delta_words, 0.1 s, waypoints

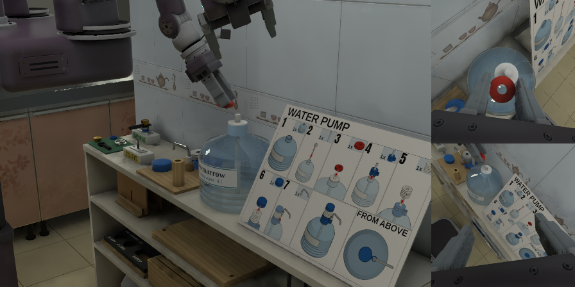R 48 131 1012, 22 73 64, 93 -36 8, 94. L 24 320 1346, 55 82 -17, -30 0 -95, 39. Base. Camera 583, 0 31 95, 100 1 0

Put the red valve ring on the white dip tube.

R left 1 tipaway 0 L right 20 down 5 near 10 close 9 B500500500
